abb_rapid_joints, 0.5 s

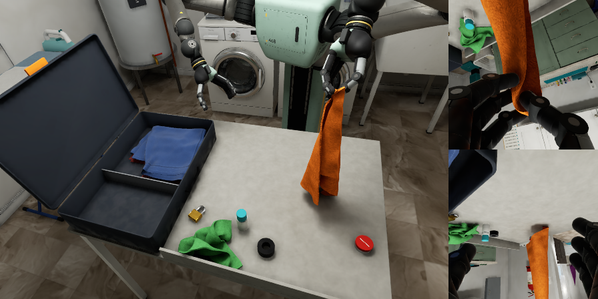R joints 121 60 -122 128 -31 13 -1, 482 -84 209, 19 69 -70, -96 26 0, 110, tips 0 -65 145, 23 63 147, 0 63 147, -23 63 147. L joints 160 67 -120 118 -83 -2 34, 553 397 451, 75 13 -65, 9 95 29, 2, tips 0 5 144, 23 -14 143, 0 -15 148, -23 -1 145. Torso joints 681. Base. Camera 1144 589 853, -50 -51 -70, -64 76 -10
T_ROB_R: MoveAbsJ [120.7,59.8,-121.9,127.7,-30.8,13.2,-0.7], vmax, fine, tool0;
T_ROB_R: g_MoveTo 110.5;
T_ROB_R: Set_thumb [0.0,-64.9,145.1];
T_ROB_R: Set_index [23.0,62.6,146.5];
T_ROB_R: Set_middle [0.0,63.2,146.6];
T_ROB_R: Set_ring [-23.0,62.9,146.9];
T_ROB_L: MoveAbsJ [160.1,66.7,-119.5,118.2,-83.2,-2.4,33.6], vmax, fine, tool0;
T_ROB_L: g_MoveTo 2.1;
T_ROB_L: Set_thumb [0.0,4.6,144.3];
T_ROB_L: Set_index [23.0,-13.7,142.8];
T_ROB_L: Set_middle [0.0,-15.2,148.2];
T_ROB_L: Set_ring [-23.0,-0.6,145.3];
Set_torso [681.3];
Set_base [0.0,0.0,0.0];

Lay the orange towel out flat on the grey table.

T_ROB_R: g_MoveTo 110.3;
T_ROB_R: Set_thumb [0.0,-64.5,145.2];
T_ROB_R: Set_index [23.0,63.3,147.3];
T_ROB_R: Set_middle [0.0,62.5,147.2];
T_ROB_R: Set_ring [-23.0,63.2,146.8];
T_ROB_L: MoveAbsJ [161.4,65.5,-120.8,117.7,-81.1,-0.5,12.7], vmax, fine, tool0;
T_ROB_L: g_MoveTo 0.0;
T_ROB_L: Set_thumb [0.0,-19.3,129.0];
T_ROB_L: Set_index [23.0,-13.6,142.8];
T_ROB_L: Set_middle [0.0,5.6,140.1];
T_ROB_L: Set_ring [-23.0,9.0,140.1];
Set_base [-0.1,0.0,0.0];
